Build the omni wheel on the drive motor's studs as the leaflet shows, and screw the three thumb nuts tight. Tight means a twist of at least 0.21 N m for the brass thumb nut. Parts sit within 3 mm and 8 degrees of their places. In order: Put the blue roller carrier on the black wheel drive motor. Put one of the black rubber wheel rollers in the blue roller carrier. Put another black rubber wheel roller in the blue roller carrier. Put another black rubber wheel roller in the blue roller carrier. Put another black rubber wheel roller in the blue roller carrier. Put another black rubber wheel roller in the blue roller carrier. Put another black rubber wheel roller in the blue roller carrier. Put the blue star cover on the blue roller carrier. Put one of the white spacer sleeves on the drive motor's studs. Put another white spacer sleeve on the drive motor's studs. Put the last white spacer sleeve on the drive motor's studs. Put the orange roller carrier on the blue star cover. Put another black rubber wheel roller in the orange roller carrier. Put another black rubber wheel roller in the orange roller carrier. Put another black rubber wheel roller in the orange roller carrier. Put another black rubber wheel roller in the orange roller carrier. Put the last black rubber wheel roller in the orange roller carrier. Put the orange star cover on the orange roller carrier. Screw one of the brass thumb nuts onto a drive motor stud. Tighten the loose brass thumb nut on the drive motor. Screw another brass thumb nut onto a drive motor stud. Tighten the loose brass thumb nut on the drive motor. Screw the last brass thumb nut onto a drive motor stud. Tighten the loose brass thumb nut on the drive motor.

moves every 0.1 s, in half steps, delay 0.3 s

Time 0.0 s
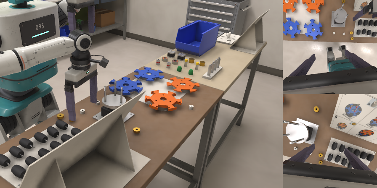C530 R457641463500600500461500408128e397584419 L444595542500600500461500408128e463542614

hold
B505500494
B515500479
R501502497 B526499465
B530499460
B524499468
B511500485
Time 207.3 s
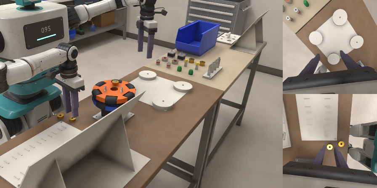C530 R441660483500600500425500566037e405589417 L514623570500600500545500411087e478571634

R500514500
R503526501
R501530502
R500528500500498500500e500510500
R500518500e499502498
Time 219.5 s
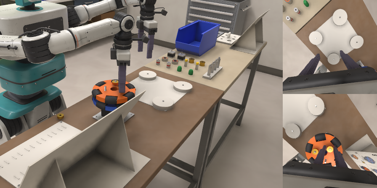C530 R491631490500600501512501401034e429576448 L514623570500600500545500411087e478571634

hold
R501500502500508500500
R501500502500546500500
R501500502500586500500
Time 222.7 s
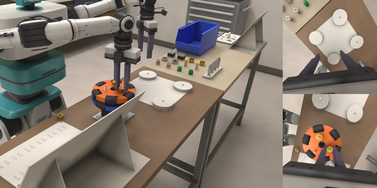C530 R491631490500600500591500458026e428567449 L514623570500600500545500411087e478571634

R501500502500500500510
R501500502500500500508
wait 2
R500500500500498500500
hold
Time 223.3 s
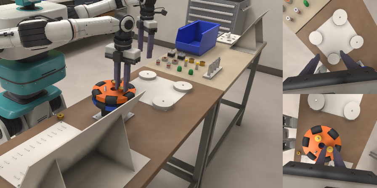C530 R491631490500600500589500454027e428566449 L514623570500600500545500411087e478571634

R499500498500476500500
R500500500500432500500
R500500500500404500500
R499500498500398500500
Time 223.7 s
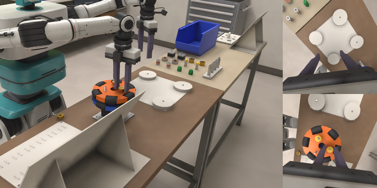C530 R491631490500600500590500457034e428566449 L514623570500600500545500411087e478571634

R499500498500396500500
R500502500500396500500
R501500502500396500500
R500500500500396500500
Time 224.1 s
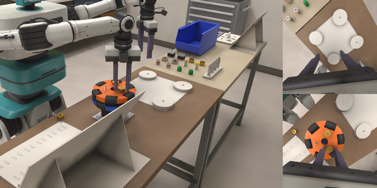C530 R491631490500600500596500527034e428568449 L514623570500600500545500411087e478571634

R500500500500396500500
R500500500502396499500
R500500500500396500500
R500500500500396500500
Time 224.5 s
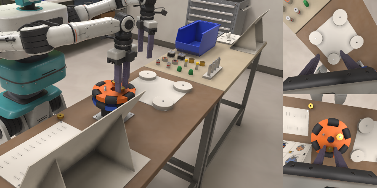C530 R491631490499600500547500588034e428570449 L514623570500600500545500411087e478571634

R501500502500396500500
R502500499500396500500
R500500500500396500500
R500500500502396499500
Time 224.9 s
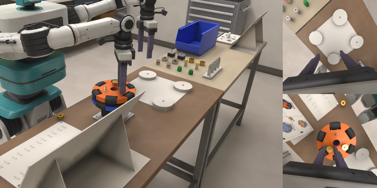C530 R491631490500600500469500595034e429572449 L514623570500600500545500411087e478571634

R499500498502396499500
R499500498500396500500
R500500500498396501500
R501500502500396500500
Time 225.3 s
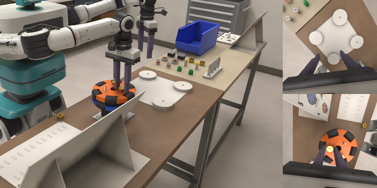C530 R491631490500600500410500544034e429573448 L514623570500600500545500411087e478571634

R501500502500396500500
R500500500500396500500
R500500500500396500500
R499502498500396500500
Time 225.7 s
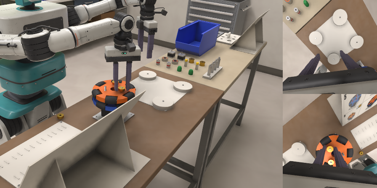C530 R491631490500600500406500465034e429574448 L514623570500600500545500411087e478571634

R500500500500396500500
R500500500500396500500
R500500500500420500500
R500500500500462500500
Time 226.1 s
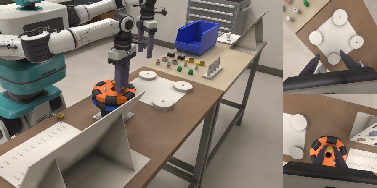C530 R491631490500600500460500408034e429576448 L514623570500600500545500411087e478571634

hold
hold
R500500500500502500480
hold
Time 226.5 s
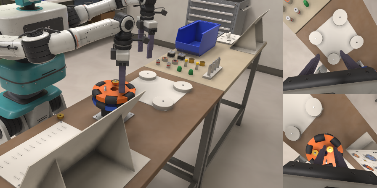C530 R491631490500600501506501400034e429576448 L514623570500600500545500411087e478571634

hold
hold
hold
hold
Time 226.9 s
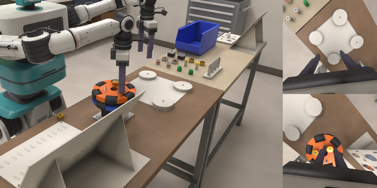C530 R491631490500600500505500400027e429576448 L514623570500600500545500411087e478571634

R498500501500524500500
R498500501500566500500
R498500501500596500500
R498500501500604500500
R499500503500606500500
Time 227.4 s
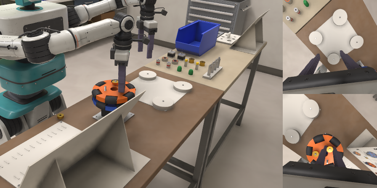C530 R491631490500600500491500400026e429576448 L514623570500600500545500411087e478571634

R499500503500606500500
R499500503500604500500
R499500503500604500500
R501500502500606500500
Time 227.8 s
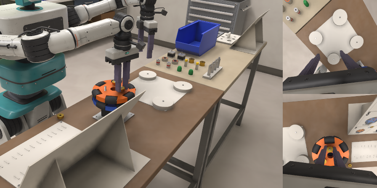C530 R491631490500600500422500438026e429575448 L514623570500600500545500411087e478571634

R501500502501606502500
R501500502501606502500
R501500502500606500500
R501500502500606500500
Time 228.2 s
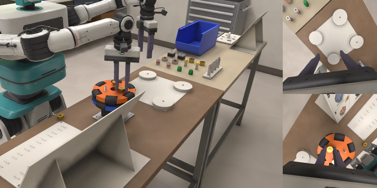C530 R491631490500600500401500514026e429574448 L514623570500600500545500411087e478571634

R501500502500604500500e499488503
R501500502500604500500
R501500502500606500500
R501500502500606500500
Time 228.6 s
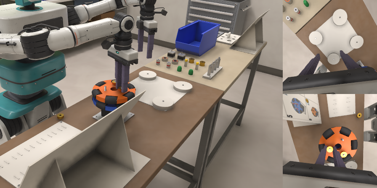C530 R491631490500600500442500582026e429573448 L514623570500600500545500411087e478571634

R501500502500606500500
R501500502500606500500
R501500502500606500500
R501500502500606500500
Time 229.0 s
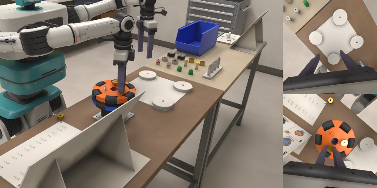C530 R491631490500600500520500598026e428571448 L514623570500600500545500411087e478571634

R500500500500604500500
R500500500500604500500
R500500500500606500500
R500500500500606500500
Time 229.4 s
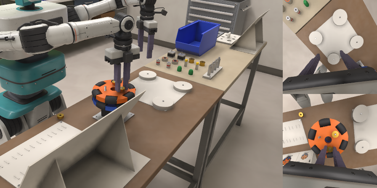C530 R491631490500600500585500553026e428569449 L514623570500600500545500411087e478571634

R500500500500606500500
R500500500500582500500
R500500500500538500500
hold
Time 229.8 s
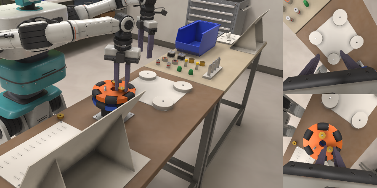C530 R491631490500600500597500474026e428568449 L514623570500600500545500411087e478571634

hold
R500500500500500500510
R500500500500500500508
hold
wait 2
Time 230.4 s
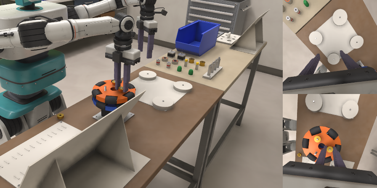C530 R491632490500600500586500449026e427567449 L514623570500600500545500411087e478571634

hold
R500500500500492500500
R500500500500454500500
R500500500500416500500
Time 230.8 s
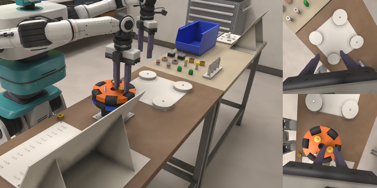C530 R491632490500600500586500449034e427567449 L514623570500600500545500411087e478571634

R500500500500400500500
R500500500500396500500
R500500500500396500500
R500500500500396500500
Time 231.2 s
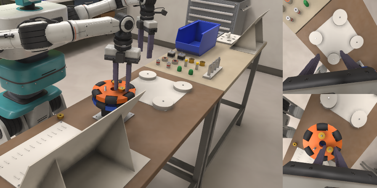C530 R491632490500600500600500491034e428568449 L514623570500600500545500411087e478571634

R500500500500396500500
R500500500500396500500
R500500500500396500500
R500500500500396500500
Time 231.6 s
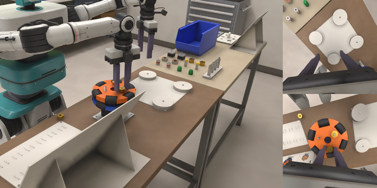C530 R491631490500600500575500566034e428570449 L514623570500600500545500411087e478571634

R500500500502396499500
R500500500502396499500
R500500500500396500500
R500502500500396500500
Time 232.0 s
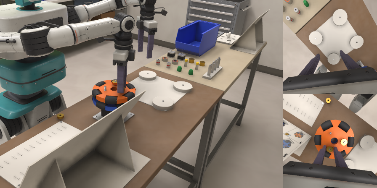C530 R491631490499600500505500600034e429571449 L514623570500600500545500411087e478571634

R500500500500396500500
R500500500500396500500
R500500500500396500500
R500500500500396500500
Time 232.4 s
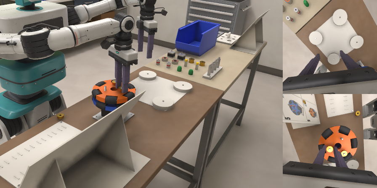C530 R491632490500600500431500573034e429573448 L514623570500600500545500411087e478571634

R500500500500396500500
R500500500500396500500
R500500500500396500500
R500500500500396500500
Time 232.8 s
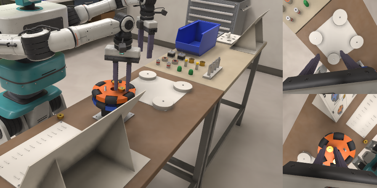C530 R491631490500600500400500501034e429574448 L514623570500600500545500411087e478571634

R500500500500396500500
R500500500500396500500
R500500500500396500500
R500500500500404500500
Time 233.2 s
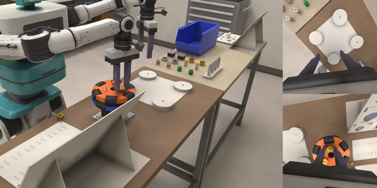C530 R491631490500600500430500428034e429575448 L514623570500600500545500411087e478571634

R500500500500440500500
hold
hold
R500500500500500500480
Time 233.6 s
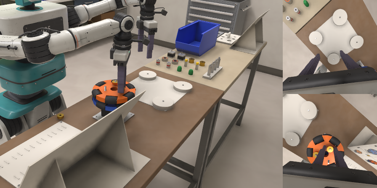C530 R491631490500600500496500400034e429576448 L514623570500600500545500411087e478571634

hold
hold
hold
hold
hold
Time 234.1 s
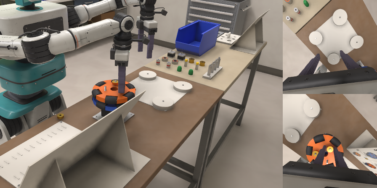C530 R491631490500600500500500400034e429576448 L514623570500600500545500411087e478571634

R500500500500508500500
R500500500500546500500
R500500500500586500500
R501500502500602500500
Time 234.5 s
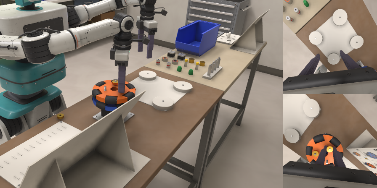C530 R491631490500600500499500400026e429576448 L514623570500600500545500411087e478571634

R501500502500604500500
R501500502500604500500
R501500502500606500500
R501500502500606500500
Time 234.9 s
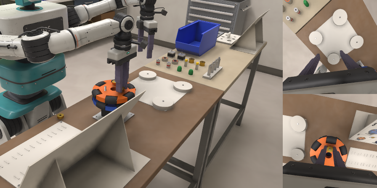C530 R491632490500600500439500421026e429576448 L514623570500600500545500411087e478571634

R501500502500606500500
R501500502500606500500
R501500502500606500500
R501500502500604500500
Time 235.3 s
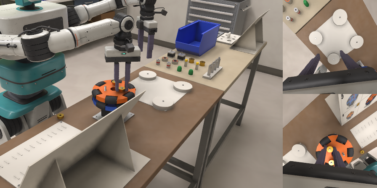C530 R491632490500600500401500490026e429575448 L514623570500600500545500411087e478571634

R501500502500604500500
R501500502500606500500
R501500502500606500500e499488503
R501500502500606500500
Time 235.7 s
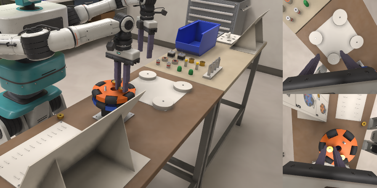C530 R491632490500600500424500565026e429574448 L514623570500600500545500411087e478571634

R501500502500606500500
R501500502500606500500
R501500502500604500500
R501500502500604500500
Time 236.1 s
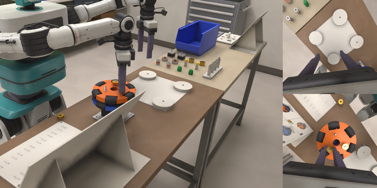C530 R491632490500600500496500600026e429572448 L514623570500600500545500411087e478571634

R501500502500606500500
R501500502500606500500
R500500500500606500500
R500500500500606500500
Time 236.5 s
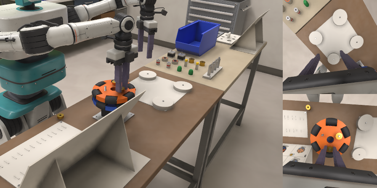C530 R491632490500600500570500572026e428570449 L514623570500600500545500411087e478571634

R500500500500606500500
R501500502500606500500
R501500502500598500500
R500500500500560500500
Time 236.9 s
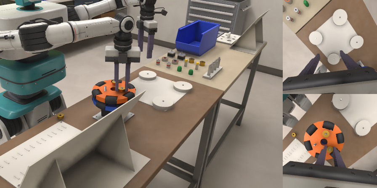C530 R491632490500600500600500498026e428568449 L514623570500600500545500411087e478571634

hold
hold
R500500500500500500500
R500500500500500500510
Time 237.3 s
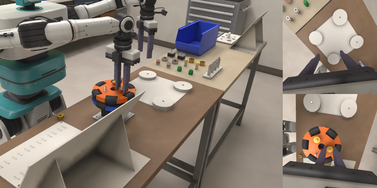C530 R491632490500600500583500444026e427567449 L514623570500600500545500411087e478571634

R500500500500500500508
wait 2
R500500500500492500500
R500500500500456500500
R500500500500416500500
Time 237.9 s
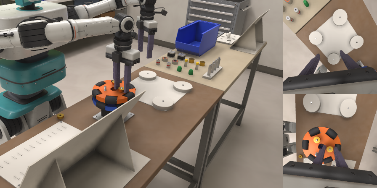C530 R491632490500600500583500444036e427567449 L514623570500600500545500411087e478571634

R500500500500398500500
R500500500500396500500
R500500500500396500500
R500500500500396500500
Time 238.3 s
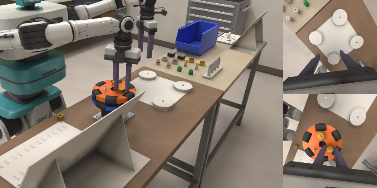C530 R491632490500600500599500485034e428568449 L514623570500600500545500411087e478571634

R500500500499396498500
R500502500499396498500
R500500500500396500500
R500500500500396500500
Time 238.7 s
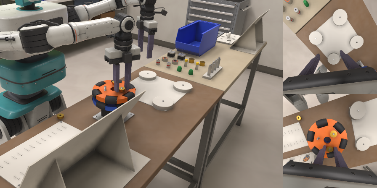C530 R491632490500600500579500561034e428570449 L514623570500600500545500411087e478571634

R500500500500396500500
R500500500500396500500
R500500500500396500500
R500500500500396500500
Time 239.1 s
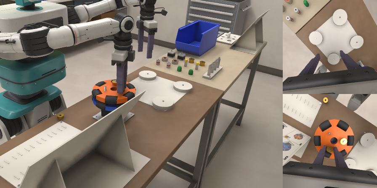C530 R491632490500600500511500599034e428572448 L514623570500600500545500411087e478571634

R500500500500396500500
R500500500500396500500
R500500500500396500500
R500500500500396500500
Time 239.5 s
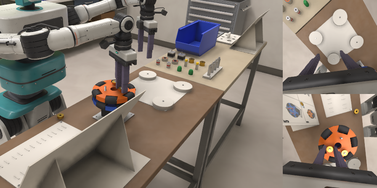C530 R491632490500600500436500577034e429573448 L514623570500600500545500411087e478571634

R500500500500396500500
R500500500500396500500
R500500500500396500500
R500500500500396500500
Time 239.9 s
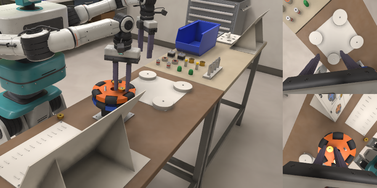C530 R491632490500600500400500507034e429574448 L514623570500600500545500411087e478571634

R500500500500396500500
R500500500498396501500
R500500500498396501500
R500500500500404500500
